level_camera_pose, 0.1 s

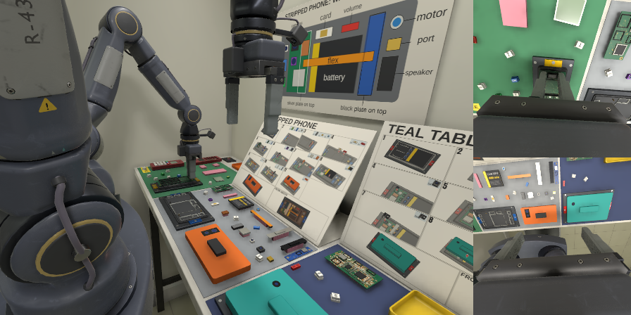R 23 53 413, 0 100 0, 50 0 -87, 110. L -163 313 849, 0 100 0, 49 0 -87, 21. Base. Camera 348, 1 28 96, 100 -3 0
R506513353500600500550500413110 L459578462500600500549500413021 B500500500

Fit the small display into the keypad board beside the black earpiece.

L461574463500600500549500413049
